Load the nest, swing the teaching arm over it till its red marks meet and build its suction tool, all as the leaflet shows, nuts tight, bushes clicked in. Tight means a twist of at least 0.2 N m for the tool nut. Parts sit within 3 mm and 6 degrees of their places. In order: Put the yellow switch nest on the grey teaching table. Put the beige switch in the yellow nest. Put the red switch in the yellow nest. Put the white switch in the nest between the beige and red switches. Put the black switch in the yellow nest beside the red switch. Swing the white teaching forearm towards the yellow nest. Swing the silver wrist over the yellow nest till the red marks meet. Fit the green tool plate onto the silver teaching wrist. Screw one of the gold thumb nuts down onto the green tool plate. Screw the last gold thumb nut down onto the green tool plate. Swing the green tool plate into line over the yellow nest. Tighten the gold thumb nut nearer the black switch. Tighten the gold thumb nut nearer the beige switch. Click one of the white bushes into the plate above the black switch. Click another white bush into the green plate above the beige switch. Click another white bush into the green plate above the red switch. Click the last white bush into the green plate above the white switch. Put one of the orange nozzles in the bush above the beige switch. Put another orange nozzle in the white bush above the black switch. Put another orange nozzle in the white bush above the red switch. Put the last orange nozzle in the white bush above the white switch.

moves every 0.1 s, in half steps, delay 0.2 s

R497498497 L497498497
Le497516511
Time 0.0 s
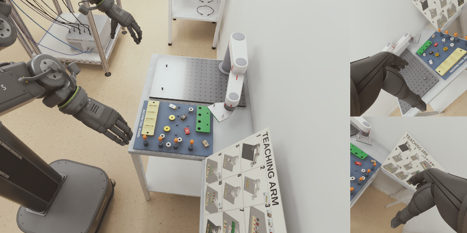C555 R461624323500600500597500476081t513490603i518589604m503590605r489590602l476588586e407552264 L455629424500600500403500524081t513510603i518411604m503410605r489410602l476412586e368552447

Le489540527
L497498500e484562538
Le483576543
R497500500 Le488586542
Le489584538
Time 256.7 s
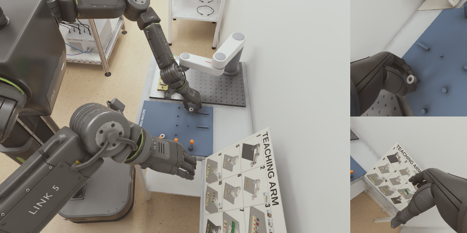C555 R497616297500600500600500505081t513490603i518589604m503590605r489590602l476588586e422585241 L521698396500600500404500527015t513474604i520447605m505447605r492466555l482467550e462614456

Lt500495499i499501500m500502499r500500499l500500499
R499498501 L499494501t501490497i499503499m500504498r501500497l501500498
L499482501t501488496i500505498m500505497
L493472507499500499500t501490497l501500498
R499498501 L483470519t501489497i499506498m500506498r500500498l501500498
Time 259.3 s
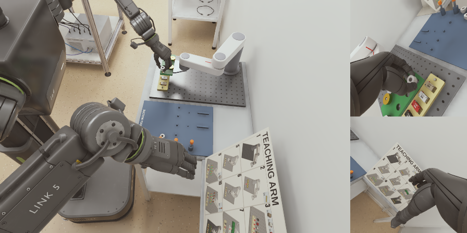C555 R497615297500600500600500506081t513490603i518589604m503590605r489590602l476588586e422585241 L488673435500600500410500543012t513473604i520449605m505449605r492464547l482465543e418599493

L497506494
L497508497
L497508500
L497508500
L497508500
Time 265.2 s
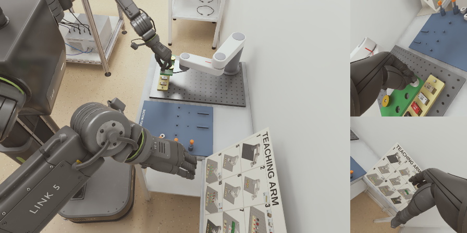C555 R497615297500600500600500506081t513490603i518589604m503590605r489590602l476588586e422585241 L489673434500600500410500543000t512458601i520463604m504454603r492466551l483467547e419599493

L496526501t501501500
L497530503t502498499i502497501m500498501
L500500503500500500500t503485494i500502499m500504499r500499501l500500501
L497500503t506474486i498507496m500509496r500499500l500499500
Lt506473484i497508495m500510494r500499499l500499499
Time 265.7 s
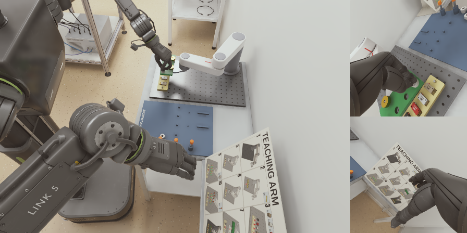C555 R497615297500600500600500506081t513490603i518589604m503590605r489590602l476588586e423584241 L489673433501600500410501543000t510463602i519465603m504455603r491466550l482466545e420599493

Lt506476485m500511494r500499498
Li498510494l500500498
Lt506478486r500499498
L496500501
L496490501500498503500t504484490i499506497m499508496r500499498l500499498
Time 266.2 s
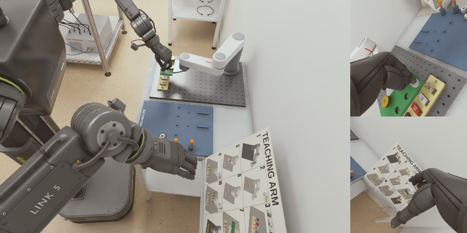C555 R497615297500600500600500506081t513490603i518589604m503590605r489590602l476588586e423585241 L489673434501600500410501543000t511457600i517465602m505455603r492464549l482465544e419599493

L496478501t503492495i501502499m499504498r500499498
L497478500t503500499i503498501m499500500
Lt502506502i504495502m500497502
Lm500497502r500501501l500501501
L497496500i502497502r500501503l501501503
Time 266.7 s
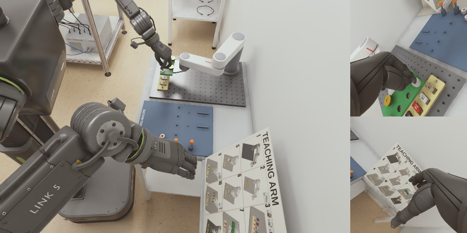C555 R497615297500600500600500506081t513490603i518589604m503590605r489590602l476588586e422585241 L489671434500600500410500543000t512457600i519464603m505453603r492463546l481464542e418599493

Lr500502503l501501503
Lt501510502i502496502m500500501r500502509l501502507
L499496499t501506502m500503501r500502507
L500494500m500504500
L500494492501500499500t500502501i499500500m500506500
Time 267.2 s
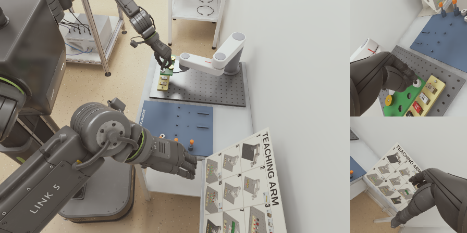C555 R497615297500600500600500506081t513490603i518589604m503590605r489590602l476588586e422585241 L488670434500600500410500543000t512462602i522460605m505451606r492465550l482466545e418599493

R497500500 L499502476t500501501
L498512452501498499500t500506501i499492501m500495500
L499522426499496499500t500511500i500487501m501488499
L500532398499494499500t500513500i499484500m501485499
L502538374499492499500e612534443
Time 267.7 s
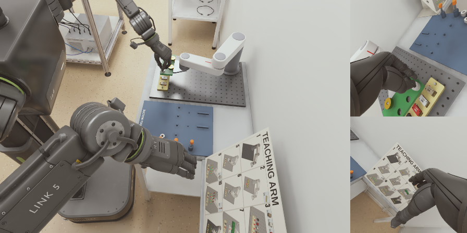C555 R497615297500600500600500505081t513490603i518589604m503590605r489590602l476588586e422585241 L489670432500600501409500543000t512467604i522458606m505456606r492466555l482467550e421599492

L501544359500490500500m500495500e626548421
L501546350499490499500t500502501i499498499e627556404
L499548346499490499500e620562391
L498546344499490499500
R496498501 L499548346499490499500
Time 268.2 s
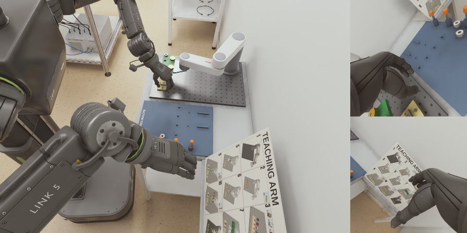C555 R497616297500600500600500505081t513490603i518589604m503590605r489590602l476588586e422585241 L489679407500600501407499537027t512481604i521441606m505441605r492466555l482467550e442606481

L499546349499490499500e578570362
L499544360499490499500e561564367
L497536378499492499500e544552381
L497530404499494499500e528542402
L499520432499496499500
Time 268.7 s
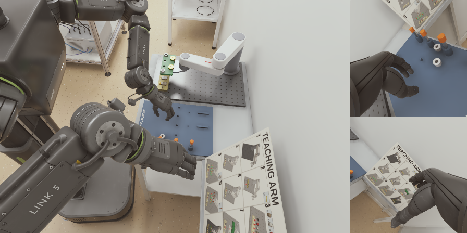C555 R497616297500600500600500505081t513490603i518589604m503590605r489590602l476588586e422585241 L490688376500600501405500531027t512481605i520441605m505441605r492466555l482467550e461620455

L498514458
L499506479
hold
hold
hold
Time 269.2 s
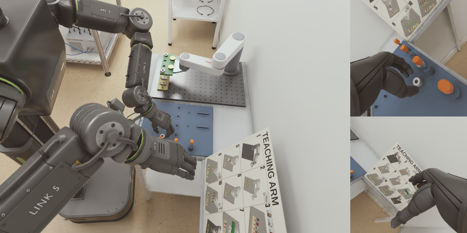C555 R497616297500600500600500505081t513490603i518589604m503590605r489590602l476588586e422585241 L490693362500600500404500528027t512481605i520441605m505441605r492466555l482467550e465626441

hold
L497510503
L497522503500502500500
L497528503
L497526503t500496500i500502500m500503500
L499518501500498500500t500493500i500507500m500508500
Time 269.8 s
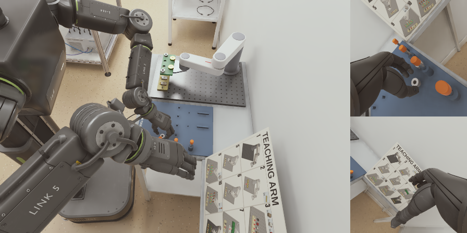C555 R497616297500600500600500505081t513490603i518589604m503590605r489590602l476588586e422585241 L490694361500600500404500528027t512481605i520441605m505441605r492466555l482467550e464626441

L499510501500496500500i500510500
Lt500494500i500504500
Lt500495500i500504500m500504500
Lt501496499i499500500m500502500
Lt501492497i499503499m500504498r500500498l500500499
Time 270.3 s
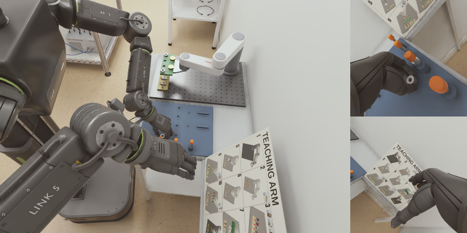C555 R497616297500600500600500506081t513490603i518589604m503590605r489590602l476588586e422585241 L490698362500600500404500527014t512475605i520449605m505448605r492466555l482467550e464629440

Lt502488496i499505498m500505497l500500498
Lt501488496r500500497
L499492501i499507498m500506497l501500498
L497480503499500499500i499506498r500500498l501500498
L498470510499502499500r500500498
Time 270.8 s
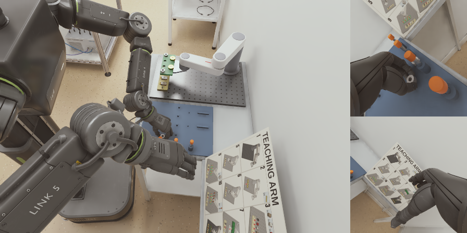C555 R497616297500600500600500506081t513490603i518589604m503590605r489590602l476588586e422585241 L490698362500600500404500527012t513473604i520449605m505449605r492466553l482467548e464629440

R499498501 L498466524499504499500e504472527
L497458547500510500500m499506498r500500498l500500498
L498446571500514500500
L499432592500520500500
L499418612500524500500r500499498l500499499e460414621
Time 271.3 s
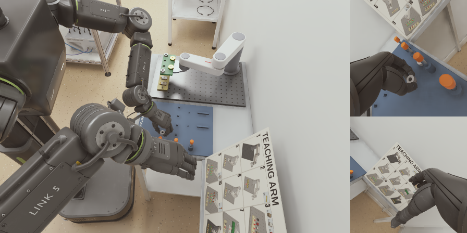C555 R497616297500600500600500506081t513490603i518589604m503590605r489590602l476588586e422585241 L490693365501600500404501529011t513473604i520449605m505449605r492467551l483467546e464625444

L498408626500528500500e442402630
L497402633501530501500e423396631
L497402636501530501500e407400622
Re503502500 L498404637500530500500e390404613
L498420643499532501500t499489496m500505498r499499499l500499499
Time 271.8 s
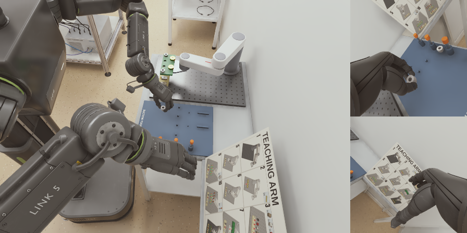C555 R497616297500600500600500506081t513490603i518589604m503590605r489590602l476588586e422585241 L490677386501600500410501544011t513473604i520449605m505449605r492466548l482466544e455609468

L498448651499534501500
L499476658499536501500
L500496663500536500500e380498557
L502508664499536499500
L500514663499536499500
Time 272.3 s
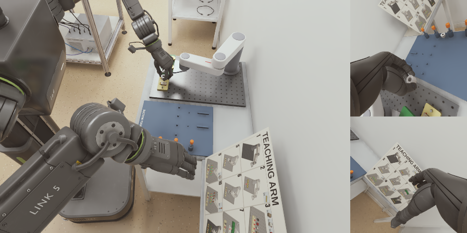C555 R497615297500600500600500506081t513490603i518589604m503590605r489590602l476588586e422585241 L490664415500600501423500564011t512473604i520449605m505449605r491465547l482465543e431594488

L499520647499532499500
L499530620499526499500
L499536583500520500500
L499538548
L499530523t502489497r500499499
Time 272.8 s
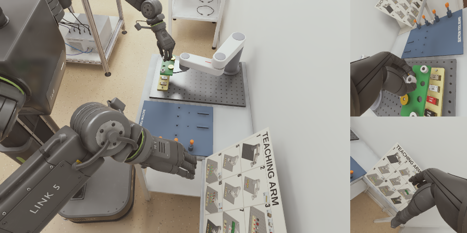C555 R497615297500600500600500506081t513490603i518589604m503590605r489590602l476588586e423585241 L490667446501600500439501580011t511473604i520449605m505449605r491465547l482465543e414598494

hold
L497508503501500499500
hold
hold
hold
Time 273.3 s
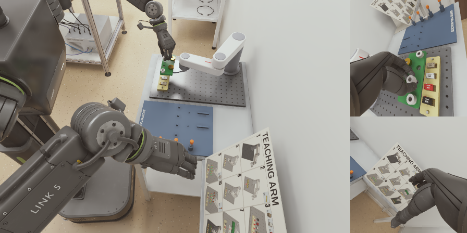C555 R497615297500600500600500506081t513490603i518589604m503590605r489590602l476588586e423585241 L490673452500600500444500583011t512473604i520449605m505449605r491464547l482465543e415599494

L499500499
L499502499499500499500
L500506497496500496500
L499508499
L499510499
hold
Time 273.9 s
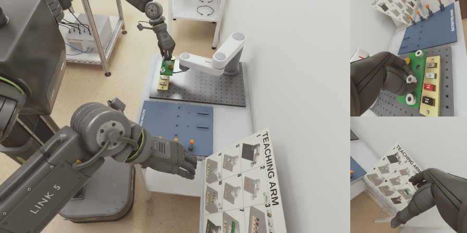C555 R497615297500600500600500506081t513490603i518589604m503590605r489590602l476588586e423585241 L490673452501600500444501583011t512473604i520449605m505449605r491464547l482465543e415599494

L499506499
hold
L497504500
hold
hold
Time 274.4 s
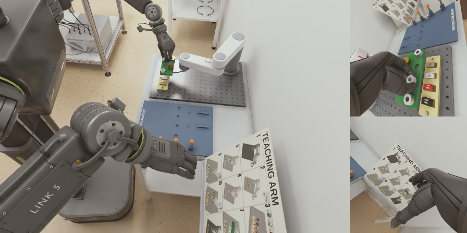C555 R497615297500600500600500506081t513490603i518589604m503590605r489590602l476588586e423585241 L491675452502600498443503582011t512473604i520449605m505449605r491464547l482465543e415600494

hold
L499500499501500501500t500495499i499503499m500503499
L500500500503500503500t500501500i500501500m500501500
L500496500504500504500i500499500m500499500
L499492499t500502500i500498500m500498500
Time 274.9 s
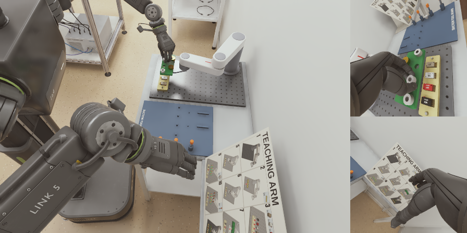C555 R497615297500600500600500506081t513490603i518589604m503590605r489590602l476588586e423585241 L490675452502600499444502582012t512473604i520449605m505449605r491464547l482465543e415600494

L499486499t500502500i500497500m500497500
L497484497t501500500i500501500m501502500r500502506l500502505
L499486499i500504500m501505500r500502509l500502507
L499488499
Li500505500m500506499
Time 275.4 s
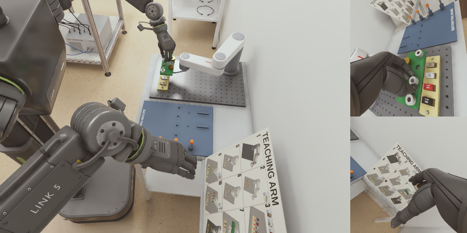C555 R497615297500600500600500506081t513490603i518589604m503590605r489590602l476588586e423585241 L491673452500600500443500582016t512476604i520447605m505448606r492466550l482466545e415599494

L499492499i500504500m500506499
L497494500i500505500m500501499
Li500505500
Lt500497500m499503499
Lt501484495i498506497m499510496r500500498l501500499
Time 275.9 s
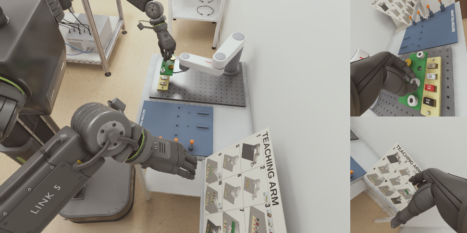C555 R497616297500600500600500505081t513490603i518589604m503590605r489590602l476588586e423585241 L491672452500600500443500583009t513475604i520455605m506452606r491466555l482467550e415599494

L497500500t503473488i497510494m498516492l501500498
L499502501t504470484i497512492m498518489r500500497
L496506501t503482491i498510495m498513493l501500498
L497510500t501492497i499506498m498505498r500500498l501500498
L499512499t499508504i502498502m500498503r500500503l500500502
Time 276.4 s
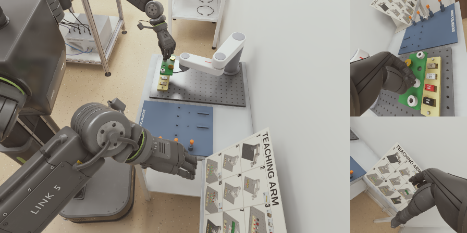C555 R497616297500600500600500506081t513490603i518589604m503590605r489590602l476588586e423585241 L491672452500600500443500583000t513462600i518458604m506460602r492466553l482467548e415599494

L499514499t499505504i499498502
L499518501
L500524503t500500501
R501500501 L501528501t499499501
R503500503 L501502501t500499500i500499501m500499501
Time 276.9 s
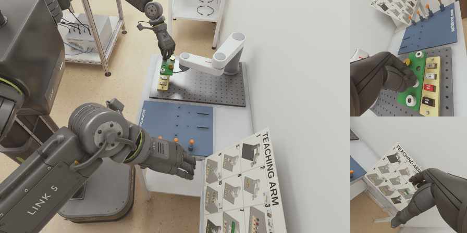C555 R497615297500600500600500506081t513490603i518589604m503590605r489590602l476588586e423585241 L490673452501600500443500582000t513465604i520460605m505460604r492466555l482467550e415599494

Lt501487495i498506498m499506497r500500498l500500499
Lt503476487i496513494m499512493l500500498
Lt504470482i495515492m499515490r500500497
Ll501500498
Lr500500498l501499498
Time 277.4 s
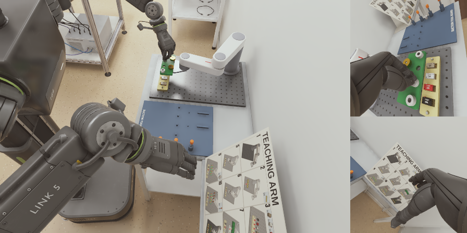C555 R497616297500600500600500506081t513490603i518589604m503590605r489590602l476588586e423585241 L490673452500600500444500583000t512462603i520460605m504461604r492466554l482467549e415599494

Lm499513491r500500498
L499492501t504479488i496511494m499511493r500500498l500500498
L499480501t502487493i498506497m500506496r500500498l500500498
L499476499t500495497i500502499m499502499r500500498
Lt499503500i501498501m499498501r500500498l500500498
Lt499503500r500499498l500499498
